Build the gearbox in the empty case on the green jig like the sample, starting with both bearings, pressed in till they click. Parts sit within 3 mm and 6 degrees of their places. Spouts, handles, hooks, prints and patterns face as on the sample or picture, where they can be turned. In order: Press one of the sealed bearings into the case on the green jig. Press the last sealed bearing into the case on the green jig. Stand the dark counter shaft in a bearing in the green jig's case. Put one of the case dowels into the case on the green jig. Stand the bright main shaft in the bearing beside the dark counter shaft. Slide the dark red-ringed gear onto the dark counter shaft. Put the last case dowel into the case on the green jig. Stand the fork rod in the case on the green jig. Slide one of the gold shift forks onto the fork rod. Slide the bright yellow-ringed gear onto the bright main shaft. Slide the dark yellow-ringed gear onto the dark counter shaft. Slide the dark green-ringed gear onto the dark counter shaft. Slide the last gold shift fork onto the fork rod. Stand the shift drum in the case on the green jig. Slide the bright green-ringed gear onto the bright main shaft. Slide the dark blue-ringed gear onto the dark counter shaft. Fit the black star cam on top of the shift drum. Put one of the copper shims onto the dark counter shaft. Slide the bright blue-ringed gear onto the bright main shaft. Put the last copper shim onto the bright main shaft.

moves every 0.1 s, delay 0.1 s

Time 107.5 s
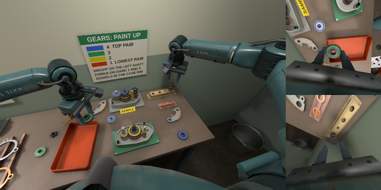C544 R544599386511597521411500546039e588537319 L450599319500600499476499403046e392541276

R500500500 L554490491
L553490491500499499500
L552492491500498499500
R500500500 L551496492
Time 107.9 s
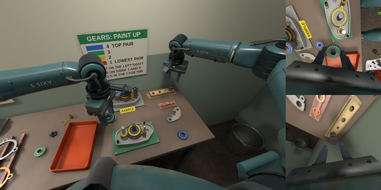C544 R544599386511597521411500546039e588536319 L473594315500600499478499402046e407538287

L547500492500499500500
L536505494500499500500
L521508496
L509506499
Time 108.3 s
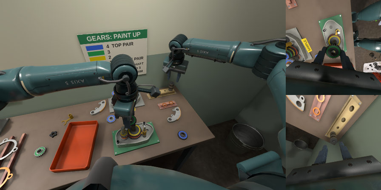C544 R544599386511597521411500546039e588536319 L491595312499600499480499402046e420539292

L502502500
hold
hold
L500501499
L500503498
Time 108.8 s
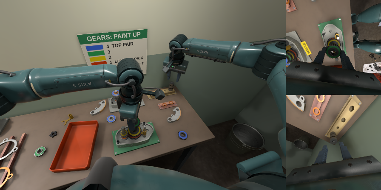C544 R544599386511597521411500546039e588536319 L492596312500600499480499402046e420540292

L500504498
L500505499
L500505500
L500505500501499500500
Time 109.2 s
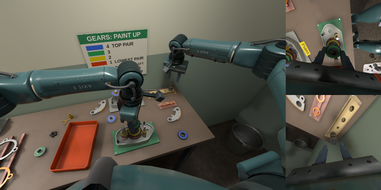C544 R544599386511597521411500546039e588536319 L492599311500600499480499402046e420541292

L500506500
L500506500500500500500
L500505500
L500505500
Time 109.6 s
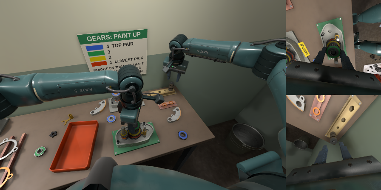C544 R544599386511597521411500546039e588536319 L492601312500600500481499402046e420542292

L500505500
L500505500
L500505500
L500506500
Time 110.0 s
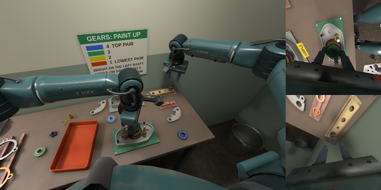C544 R544599386511597521411500546039e588536319 L492603312500600499481499402046e420544292

L500506500
L500505500
L500505500
L500505500
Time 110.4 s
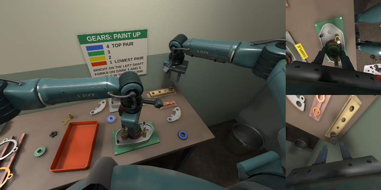C544 R544599386511597521411500546039e588536319 L492606312500600499481499402046e420545292

L500504500
hold
hold
L500500500
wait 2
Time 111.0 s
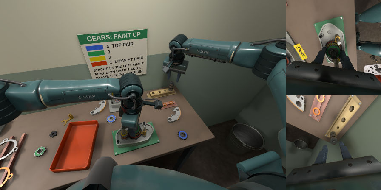C544 R544599386511597521411500546039e588536319 L492607312500600499481499402046e420545292

hold
L500500500500500500510
L500500500500500500505
hold
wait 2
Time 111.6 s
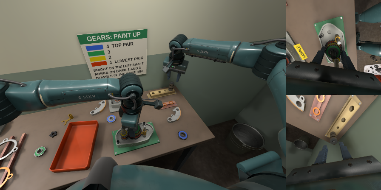C544 R544599386511597521411500546039e588536319 L492607312500600499481499402051e420545292

L500493500
L499483500
L490473503500504500500
L479467506500508500500
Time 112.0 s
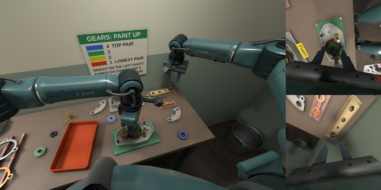C544 R544599386511597521411500546039e588536319 L491601312500600500478500402051e418542292

L465471510500510499500
L454481514500511500500
L448491516500512500500
L447497517500512500500
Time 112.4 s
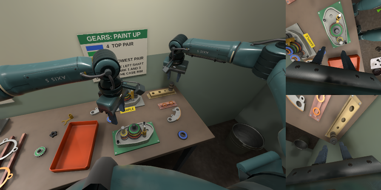C544 R544599386511597521411500546039e588536319 L472591318501600500463500407051e404537285

L446502517500512500500
L447504516500512501500
L446505516500512501500
L447506516500512500500
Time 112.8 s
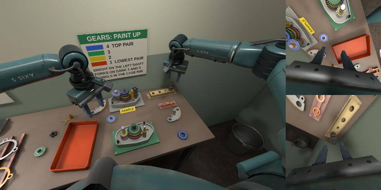C544 R544599386511597521411500546039e588536319 L449593325500600500447500415051e392538276

L448509516500511500500
L449511516500511500500
L451515515500511501500
L455519514500511501500
